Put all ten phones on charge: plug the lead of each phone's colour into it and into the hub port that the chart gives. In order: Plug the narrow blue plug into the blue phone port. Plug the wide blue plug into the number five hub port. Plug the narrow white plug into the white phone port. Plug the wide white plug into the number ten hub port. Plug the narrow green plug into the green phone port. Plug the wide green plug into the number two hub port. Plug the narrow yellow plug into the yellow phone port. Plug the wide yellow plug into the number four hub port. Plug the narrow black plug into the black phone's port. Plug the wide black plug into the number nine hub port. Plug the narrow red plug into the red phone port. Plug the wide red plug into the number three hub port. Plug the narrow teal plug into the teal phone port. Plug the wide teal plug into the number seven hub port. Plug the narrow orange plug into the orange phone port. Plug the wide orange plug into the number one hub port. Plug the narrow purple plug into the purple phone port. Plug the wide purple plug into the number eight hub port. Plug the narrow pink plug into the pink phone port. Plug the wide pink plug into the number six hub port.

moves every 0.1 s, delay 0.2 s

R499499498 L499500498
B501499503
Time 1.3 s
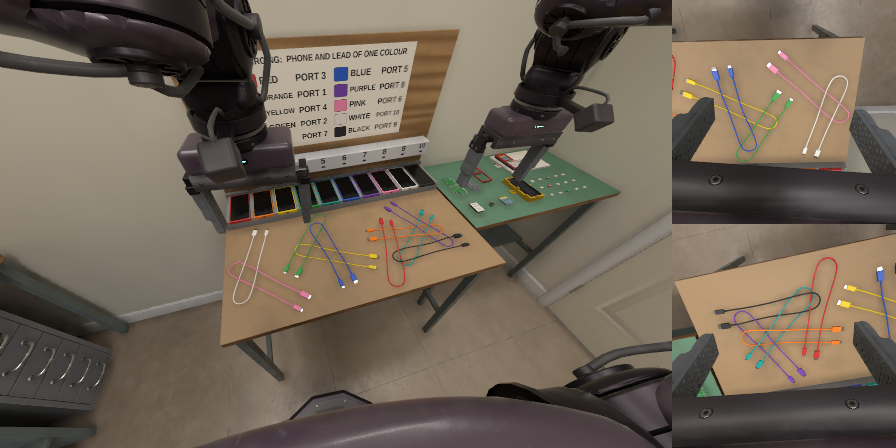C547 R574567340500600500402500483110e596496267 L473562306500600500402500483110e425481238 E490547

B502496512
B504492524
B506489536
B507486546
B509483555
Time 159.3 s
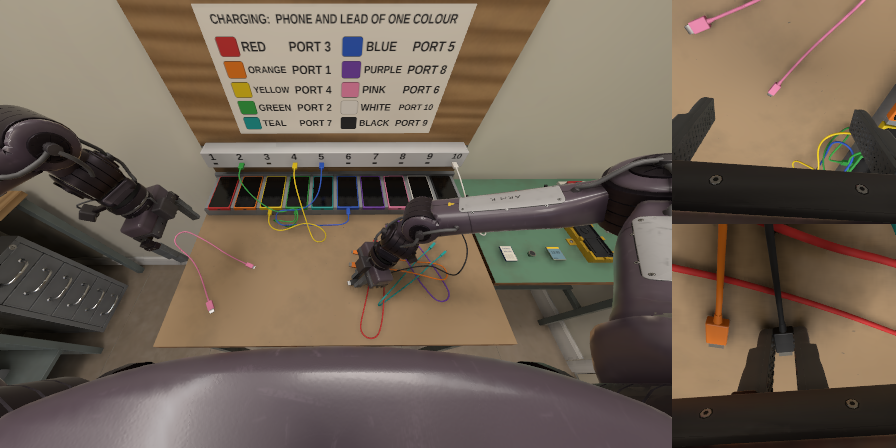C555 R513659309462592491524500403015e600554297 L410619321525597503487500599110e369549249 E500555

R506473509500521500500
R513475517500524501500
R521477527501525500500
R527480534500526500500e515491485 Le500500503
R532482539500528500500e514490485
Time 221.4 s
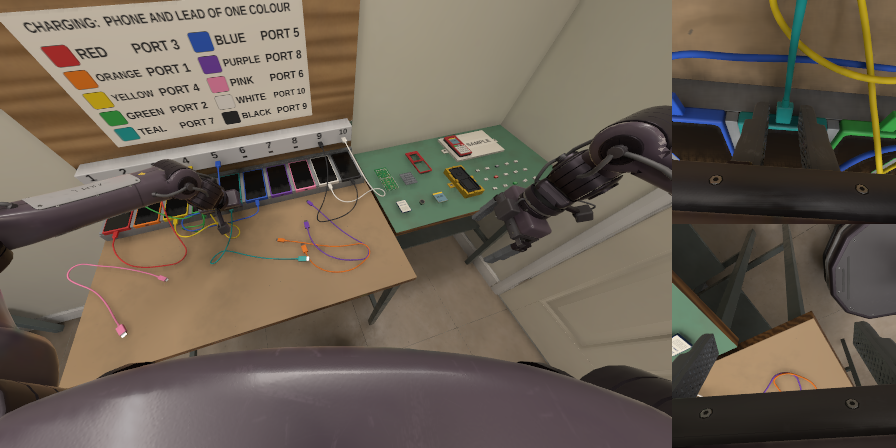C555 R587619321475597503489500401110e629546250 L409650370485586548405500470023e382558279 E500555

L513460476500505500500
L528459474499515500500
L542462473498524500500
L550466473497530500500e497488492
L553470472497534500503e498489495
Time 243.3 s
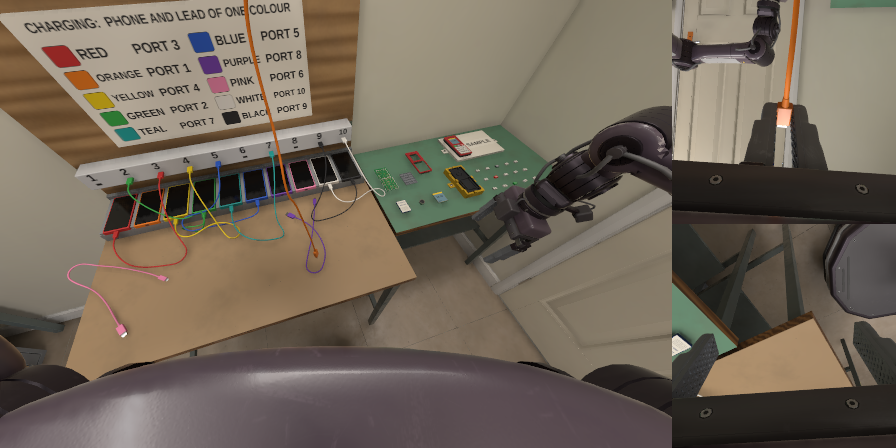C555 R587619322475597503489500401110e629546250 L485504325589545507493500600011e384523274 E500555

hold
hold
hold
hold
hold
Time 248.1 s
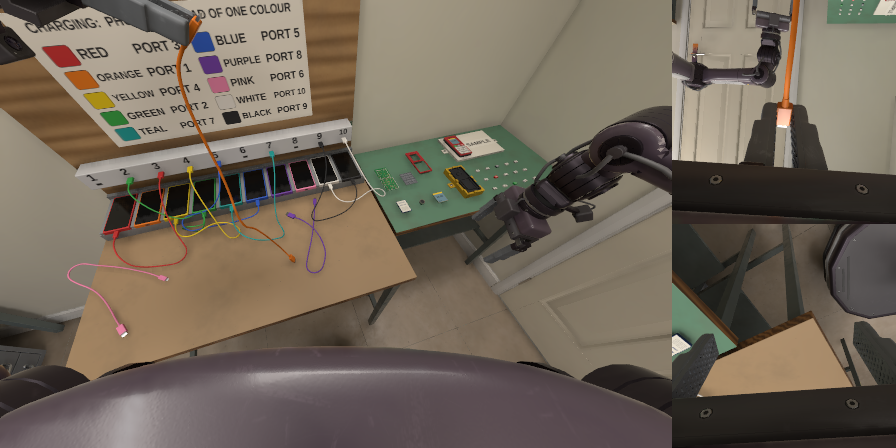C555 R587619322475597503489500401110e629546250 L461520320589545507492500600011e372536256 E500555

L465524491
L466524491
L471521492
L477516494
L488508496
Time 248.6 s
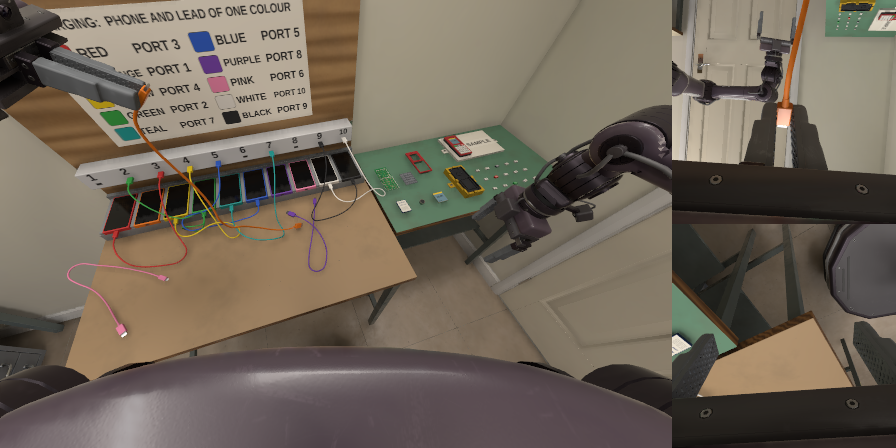C555 R587618322475597503489500401110e629545250 L441534316589545507492500600011e369544245 E500555

hold
L501499499
L501499499
hold
hold
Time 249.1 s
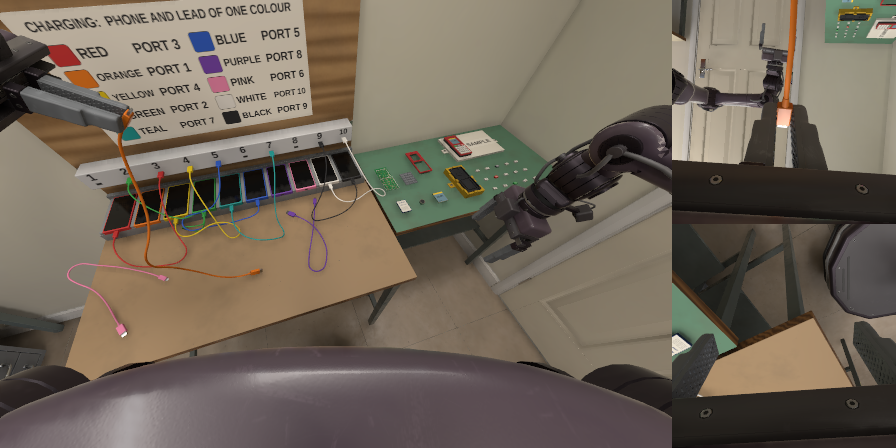C555 R587619322475597503489500401110e629545250 L435538314589545507492500600011e368545243 E500555

hold
L501500499
hold
L501499498
hold
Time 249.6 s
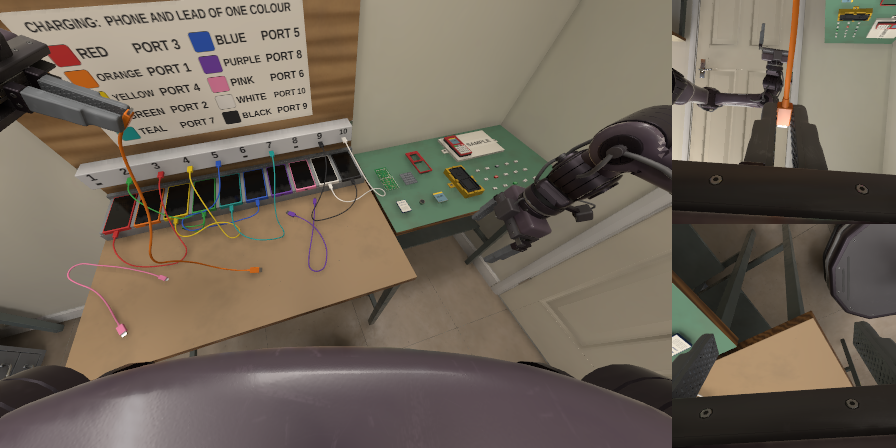C555 R587618322475597503489500401110e629545250 L435539314589545507492500600011e368545243 E500555

hold
hold
hold
hold
B501502503
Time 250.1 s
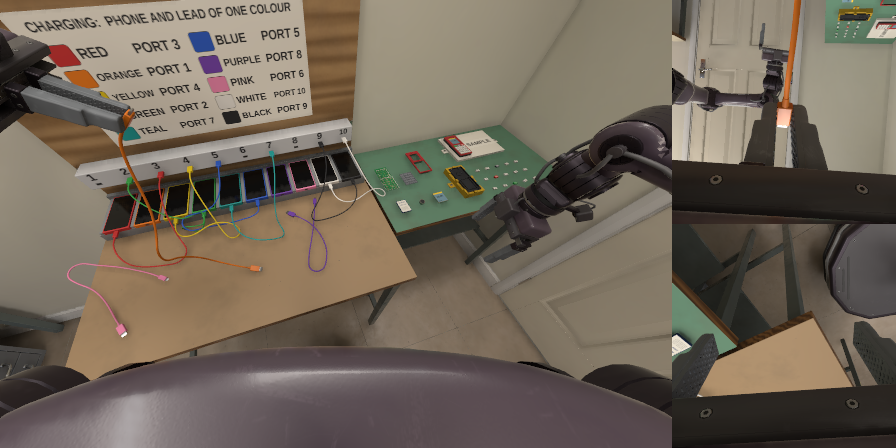C555 R587618322475597503489500401110e629545250 L435538314589545507492500600011e368545243 E500555

B506511514
B513524531
B520536547
B524545558
B525549561
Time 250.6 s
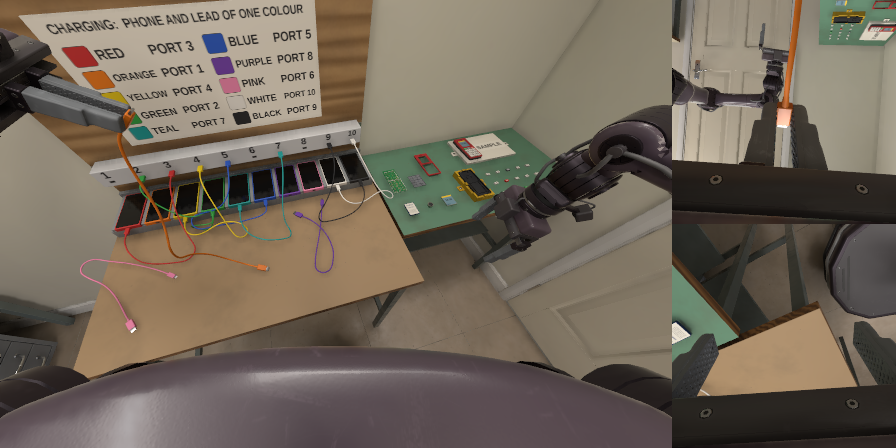C555 R586619322475597503489500401110e626546252 L435538314589546507492500600011e365545244 E500555

B523546559
B520539550
B515528537
B507514519
hold
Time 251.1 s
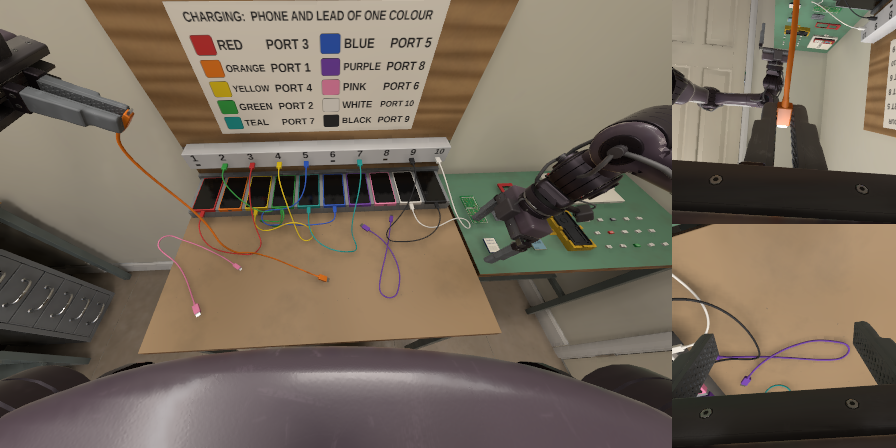C556 R588618321476597502489500401110e631545249 L436539313589545507492500600011e370545241 E500555

hold
hold
hold
hold
hold
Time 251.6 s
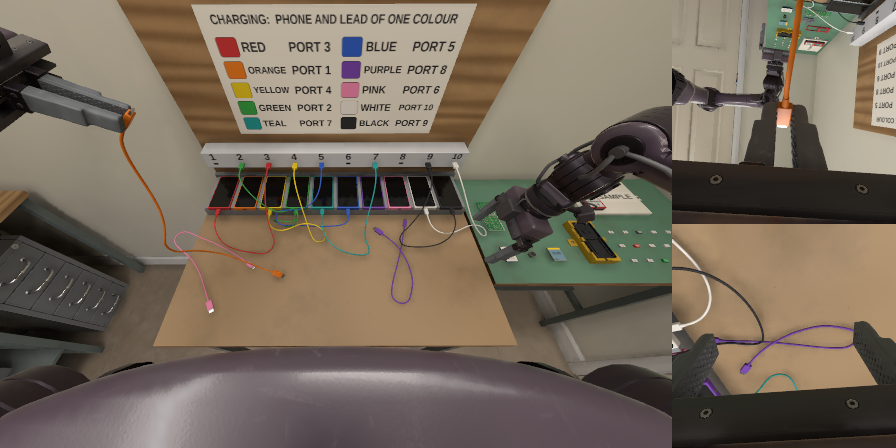C555 R587619322475597503488500401110e628546251 L436538314589546507492500600011e367545243 E500555

hold
hold
L502499498
hold
hold
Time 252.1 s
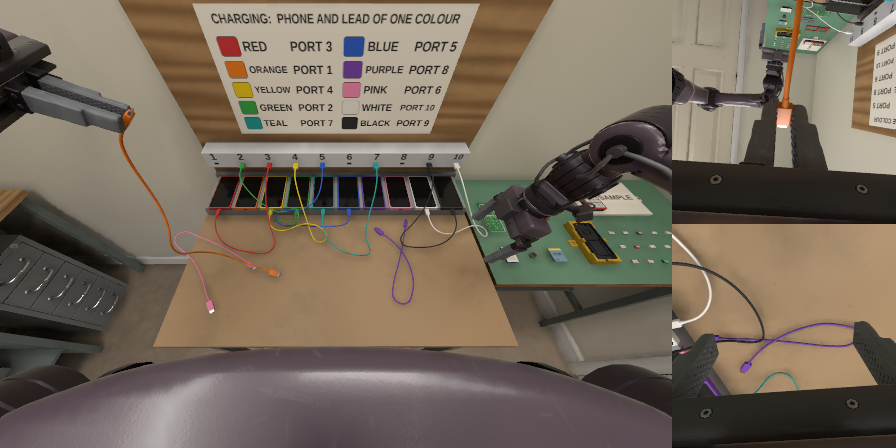C555 R587618322476597503489500401110e629545250 L435538314589545507492500600011e368545243 E500555

hold
hold
hold
hold
hold
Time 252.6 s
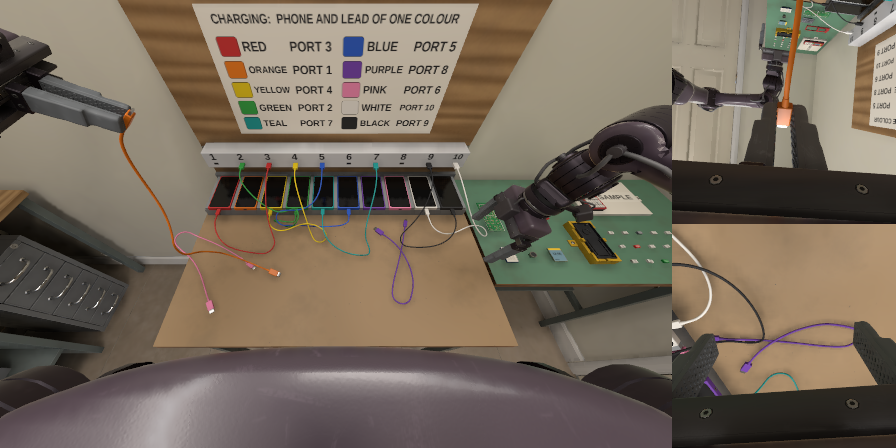C555 R587618322475597503489500401110e629545250 L435539314589545507492500600011e368545243 E500555

hold
hold
L501508509500494503500
L501519522499486506500
L499530532498479509500
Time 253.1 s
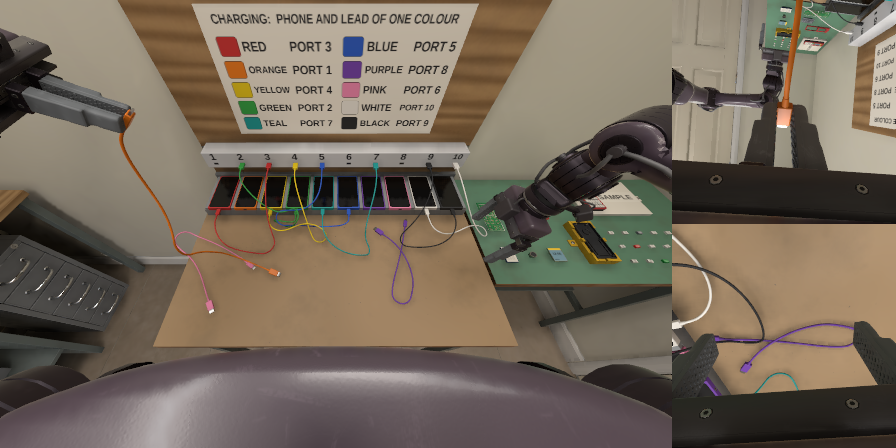C555 R587619322475597503489500401110e629545250 L435539314589545507492500600011e368545243 E500555

L496539539497473512500
L492545541495469513500
L488549539493468513500
L486553533492469512500
L485556525492471510500
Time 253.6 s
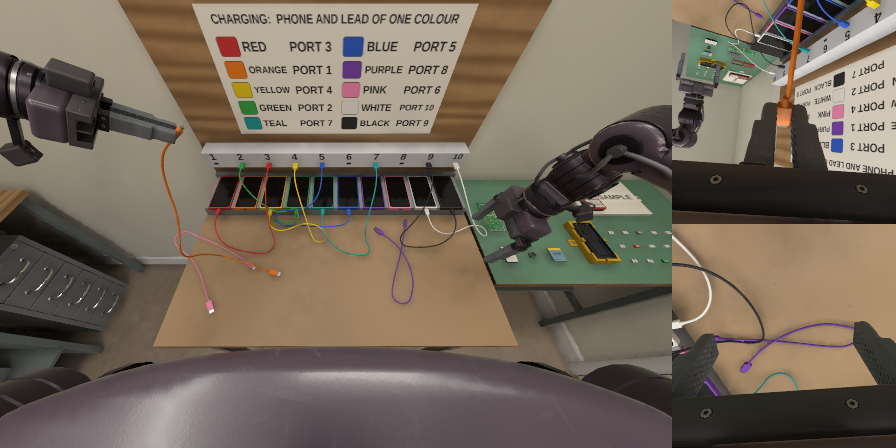C555 R587618322475597503489500401110e629545251 L434557333570562537453501588011e368547241 E500555

L486559517492474508500
L488560511493478507500
L489561507493481505500
L490561504493482504500
L492561502492482504500e504501519
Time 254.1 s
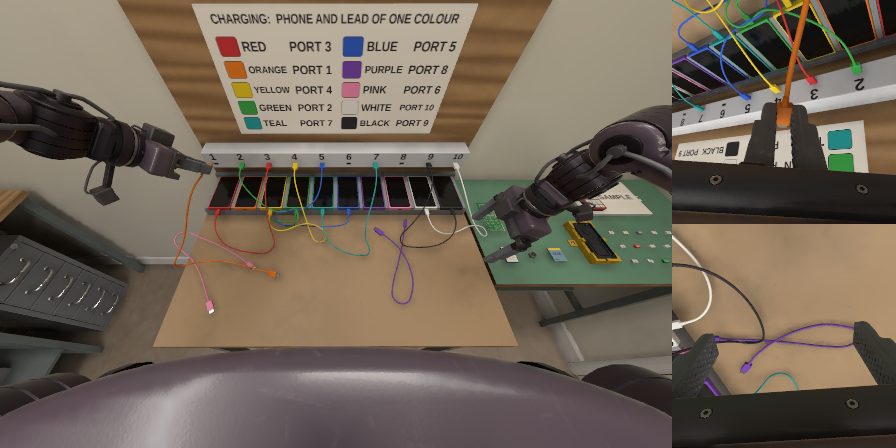C555 R587619322475597503489500401110e629545250 L427588346534578552416500554011e368548246 E500555

Re499496502 L493561500492481504500e505501524
L494562499492481503500e507505527
L494561499492482502500e509508530
L496559500493484501500e511508531
L497555504494485501500
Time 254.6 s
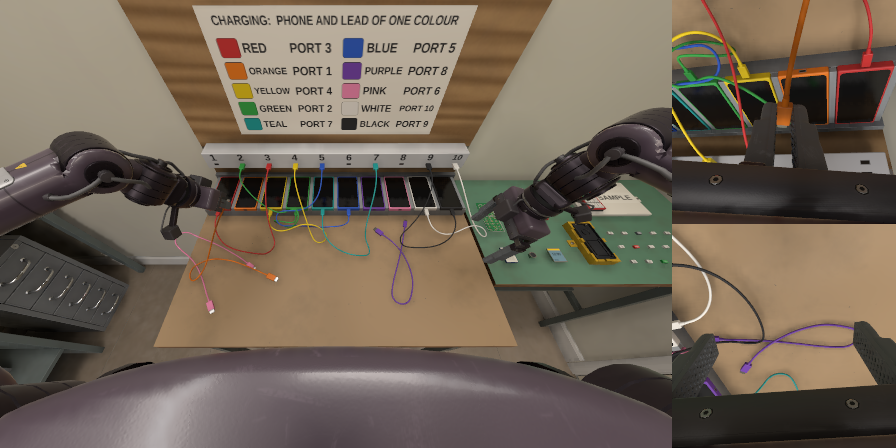C555 R587619322475597503489500401110e629545250 L423623348511587547402500521011e371551256 E500555

L498543515496490501500
L499530525498496500500
L500515527
L500504522500500500500
L500498512
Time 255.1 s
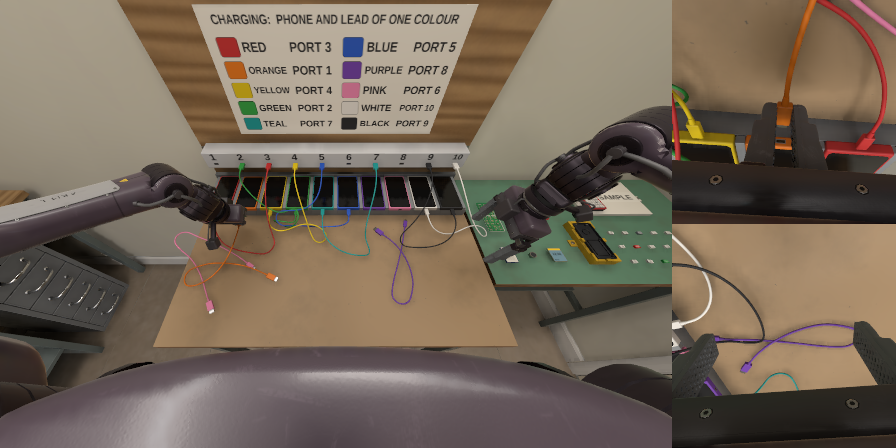C555 R587619322475597503489500401110e629545250 L421649354500592539400500499011e378556273 E500555

hold
hold
hold
hold
hold
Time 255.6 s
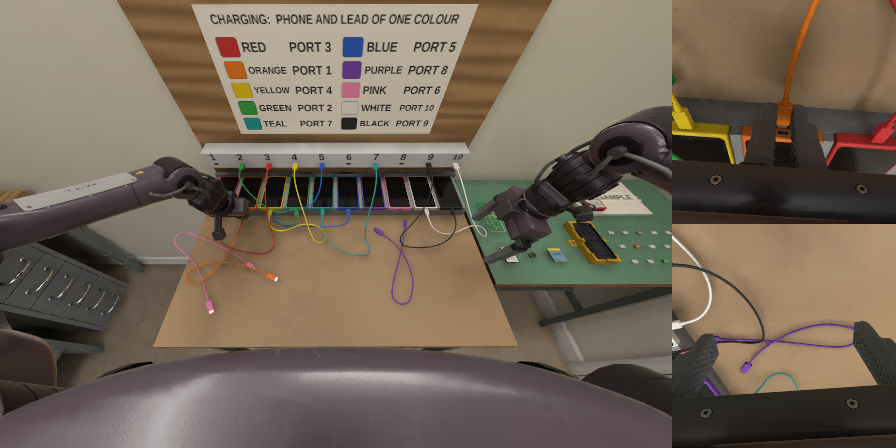C555 R587619321475597503489500401110e629545250 L421650361500592539400500499011e381557277 E500555

L499500499
hold
L499500499
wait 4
L500499502
L500499505
L499499506
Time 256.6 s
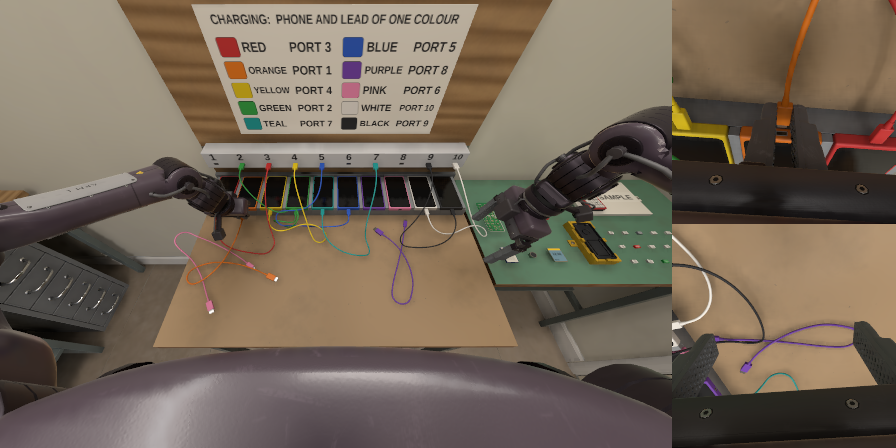C555 R587619321475597503489500401110e629545250 L421651361500592539400500499011e381557277 E500555

L499499505
L500499504
L500499505
L500499505
L500499507
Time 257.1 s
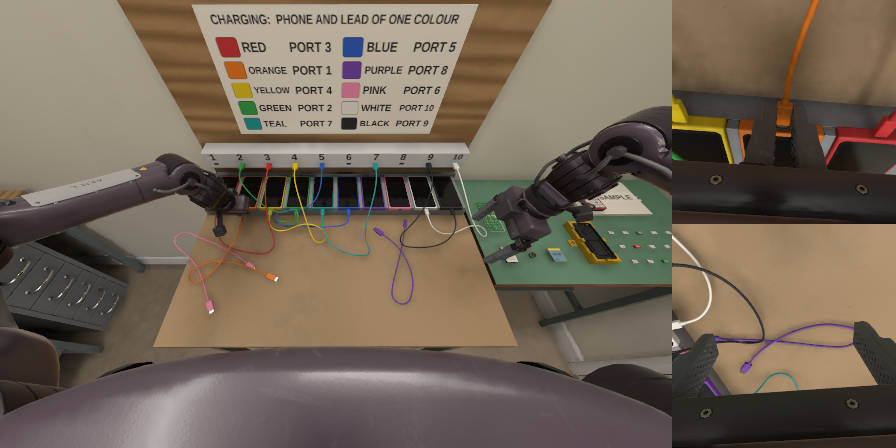C555 R587619321475597503489500401110e629545250 L421651364500592539400500500011e382557279 E500555

L500499509e505497507
L500499509
L499499509
hold
hold
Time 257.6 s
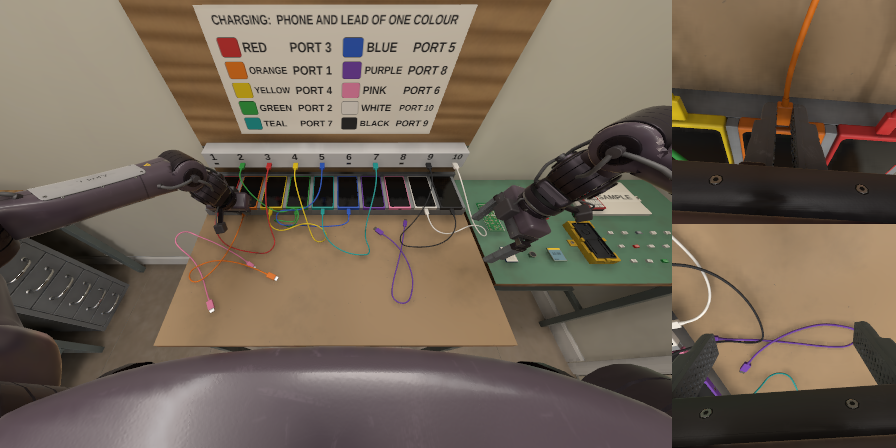C555 R587619322475597503489500401110e629545251 L421650366500593538400500500011e384556282 E500555

L500499503
L500499502502500500512
L500499501
hold
hold
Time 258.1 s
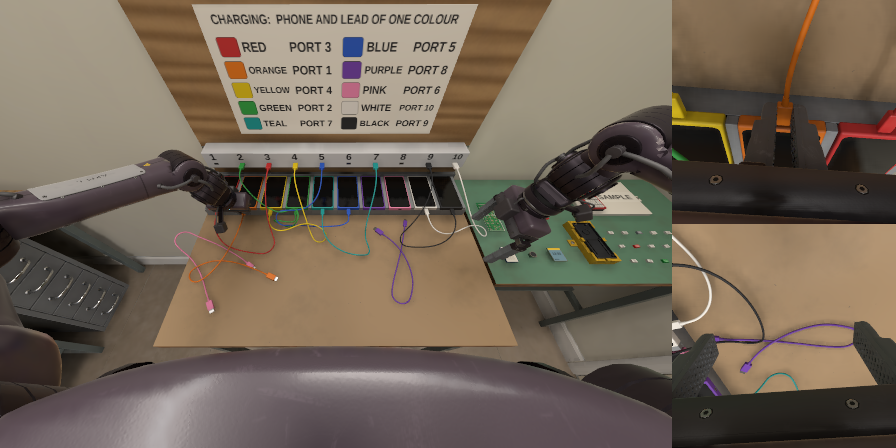C555 R587619322475597503489500401110e629545251 L421650366499592538400500500011e384556282 E500555

hold
hold
L499498498
L499489495
L500478491
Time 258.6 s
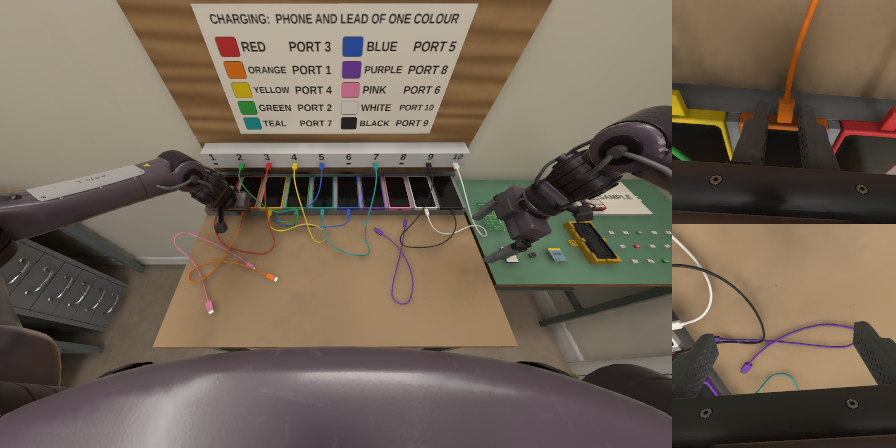C555 R587619321475597503489500401110e629545250 L421650366500592539400500500023e383556281 E500555

L501468484
L502463477500503500500
L511461470500514500500
L521461466500526500500
L526465465500532500500
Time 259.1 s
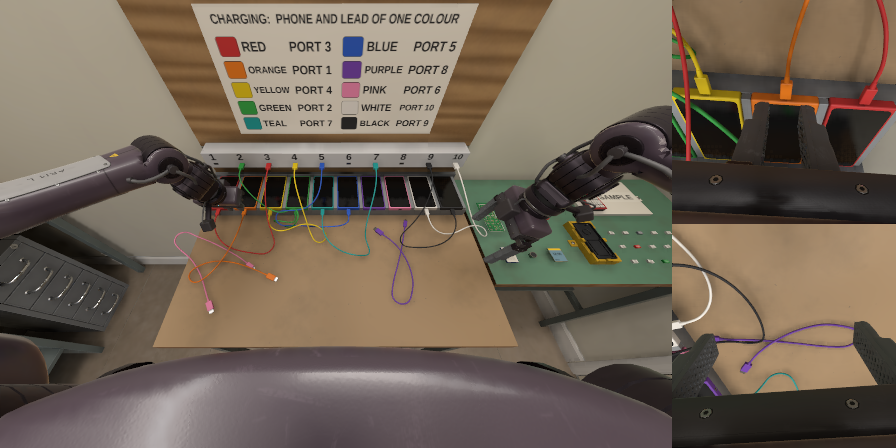C555 R587619321475597503489500401110e629545250 L422635358501592539400500505023e378552274 E500555

L527470466499535500503
L527475465499537500500e495491486
L526479464499538500500
L524489465499537500500
L521501467499537500500
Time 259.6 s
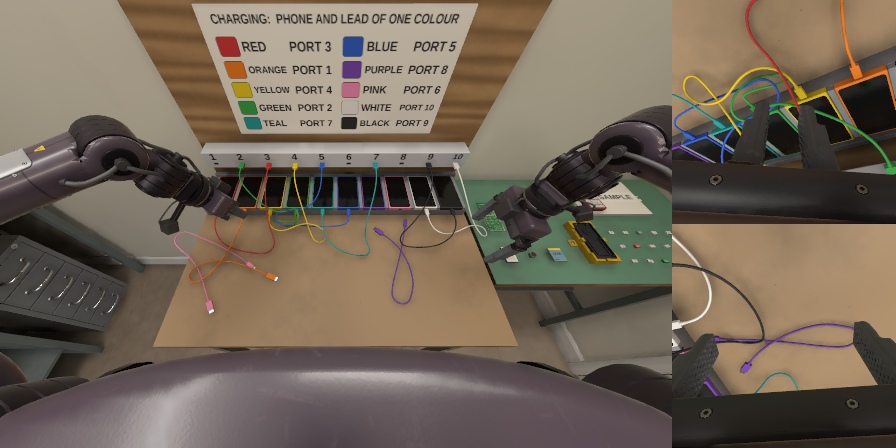C555 R587619322475597503489500401110e629545250 L437618339524592531423499563026e372547262 E500555

L518515470499537500500
L515527473500537499500
L512537476500536499500
L509543478500536500500
L506544479500535500500e511506525
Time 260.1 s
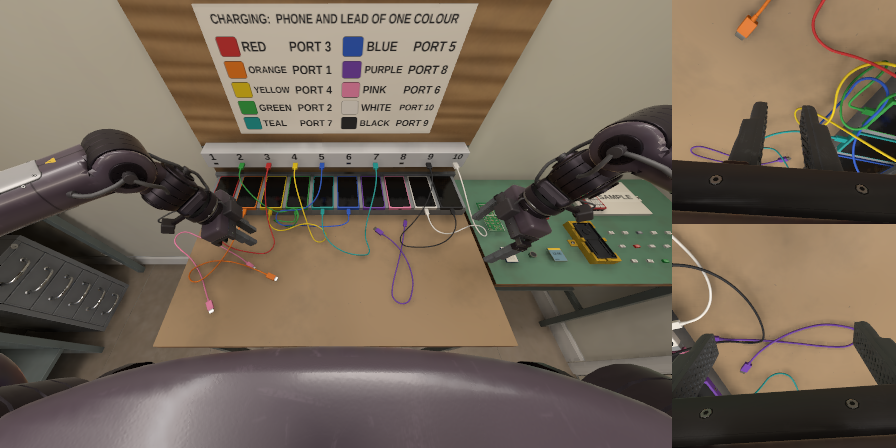C555 R587618322475597503489500401110e629545250 L447625323538592507483500598026e372548261 E500555

L503540481500532500500e512506525
L500531485501525500500e510504520
L499522489501517500500e508504514
L499511494500509500500
hold
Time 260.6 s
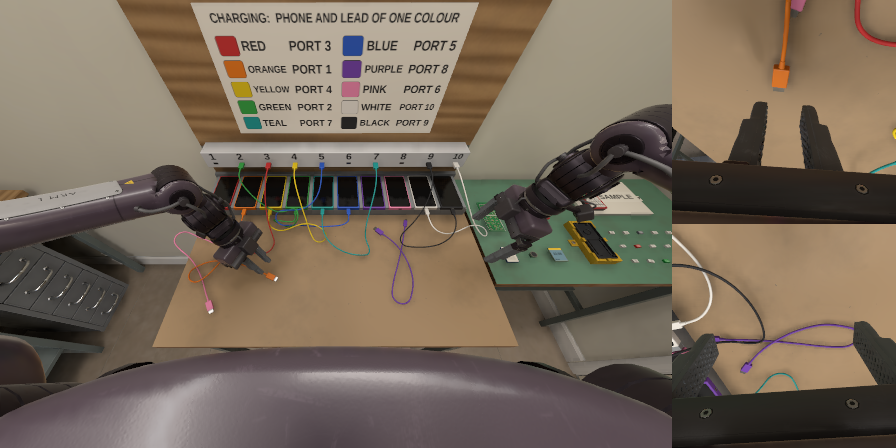C555 R587618321475597503489500401110e629545250 L449646313536592485539500592026e377552272 E500555

hold
hold
hold
L501507499501499500500
L502515498501498500500
L502517498500498500500
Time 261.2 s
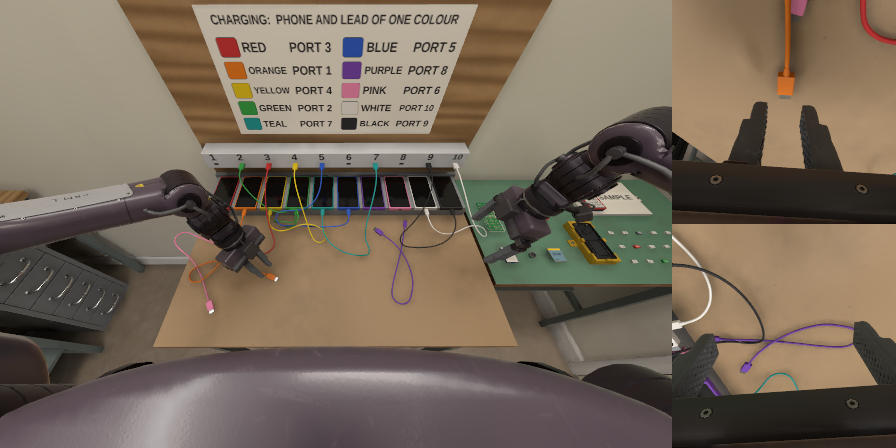C555 R587619322475597503489500401110e629545250 L449649312535592483544500590026e379553275 E500555

L502516499
L501515499500499500500
L500512498
L499508499
L499504499
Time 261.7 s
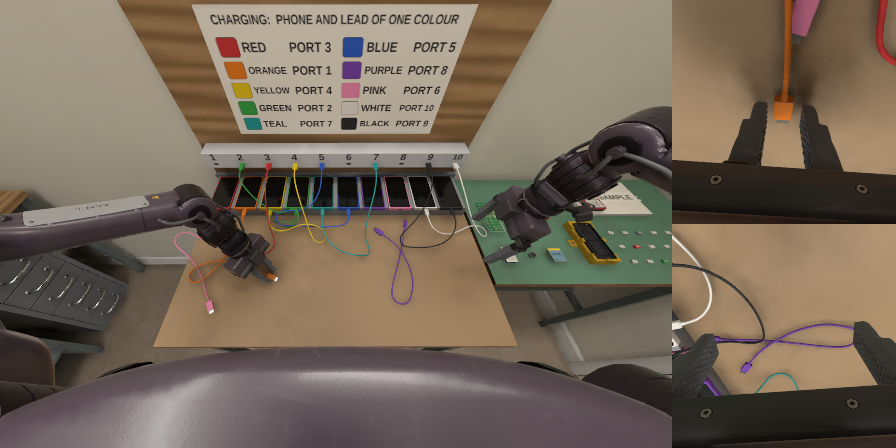C555 R587619322475597503489500401110e629545250 L450658312535592484541500591026e380556276 E500555

hold
L500501499500500500474
hold
hold
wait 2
L500501499
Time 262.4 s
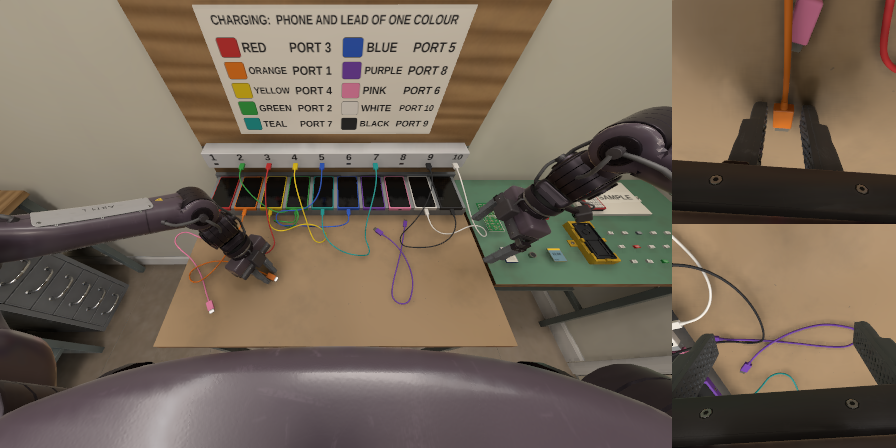C555 R587619322475597503489500401110e629545250 L450659312535592484541500591026e381557277 E500555

hold
hold
L500489499500492500500
L500475501500483500500
L497467505500480500500
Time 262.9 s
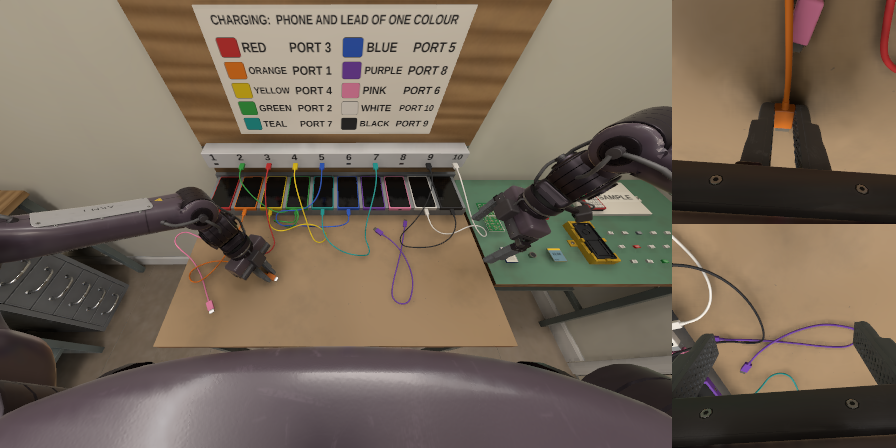C555 R587619322475597503489500401110e629545250 L450659312536592484541500591015e380557277 E500555

L494464509500479500500
L489459514500476500500
L484455520500473500500
L479452523500471500500
L475449524500470500500
